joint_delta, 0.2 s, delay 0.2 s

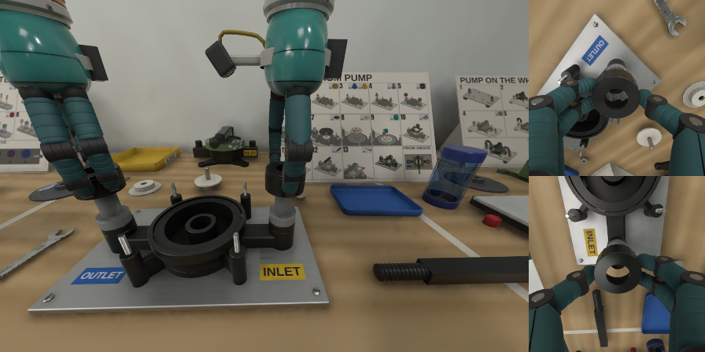R joints 109 43 -88 107 -79 76 -98, 401 -28 125, 1 1 -100, 100 2 1, 42, tips 0 -30 145, 12 29 147, -12 29 147. L joints 100 73 -86 119 -81 78 108, 398 207 124, 0 0 -100, 75 66 0, 42, tips 0 30 145, 12 -30 147, -12 -29 147. Torso joints 477. Base. Head 0 25. Camera 200 0 213, 91 0 -42, 0 -100 0

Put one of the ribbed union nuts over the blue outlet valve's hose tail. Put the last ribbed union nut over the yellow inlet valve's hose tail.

R497497489505486487508485t500513496i500487497m500491498 L491495496497492494500485t500487497i500511498m500511497 B500500500 E501500
